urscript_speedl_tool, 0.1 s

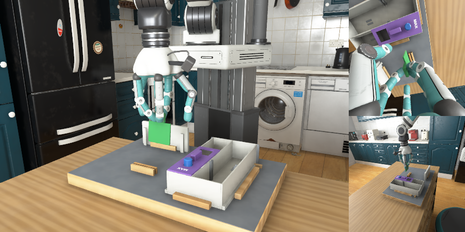R -37 150 605, 1 100 2, -98 1 22, 76, tips 0 -64 146, 10 -3 147, 6 9 146, -37 51 147, -10 -3 148. Base. Camera 327, 0 25 97, 100 2 0

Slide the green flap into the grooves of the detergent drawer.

speedl(in_tool([0.038, -0.201, 0.000, 0.03, -0.07, 0.00]), a=5)
rq_move(158)
set_thumb([0.000, 0.000, 0.000])
set_index([0.000, 0.000, 0.000])
set_middle([0.000, 0.000, 0.000])
set_ring([0.000, 0.000, 0.000])
set_little([0.000, 0.000, 0.000])
set_base([0.000, 0.000, 0.00])
